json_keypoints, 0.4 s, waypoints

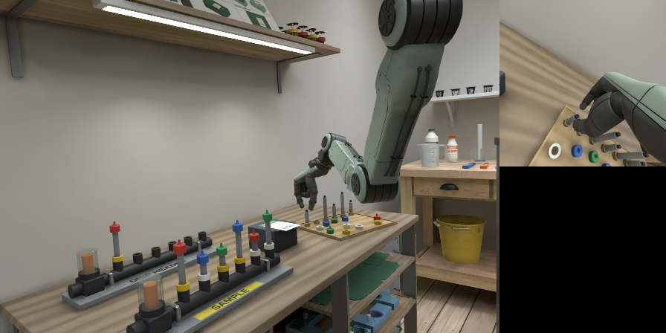R 457 -544 92, 3 -2 -100, 85 -52 4, 13, tips 20 33 149, 21 79 150, 8 52 90, -13 48 80. Base. Camera 102 762 378, 40 -91 -10, -92 -40 -6
{"arm": {"points": [453.4, -541.3, 211.4, 443.2, -535.1, 90.8, 471.7, -552.5, 92.2], "thumb": [19.5, 33.2, 148.7], "index": [20.6, 79.0, 150.0], "middle": [8.2, 52.4, 90.0], "ring": [-13.2, 48.3, 80.1]}, "base": [0.0, 0.0, 0.000]}

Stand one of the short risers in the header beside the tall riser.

{"arm": {"points": [452.4, -540.5, 181.4, 443.7, -535.8, 60.8, 470.3, -551.7, 62.3], "thumb": [19.5, 34.7, 148.4], "index": [20.6, 77.9, 149.6], "middle": [8.2, 52.4, 89.0], "ring": [-13.2, 48.3, 79.9]}, "base": [0.1, 0.0, 0.000]}
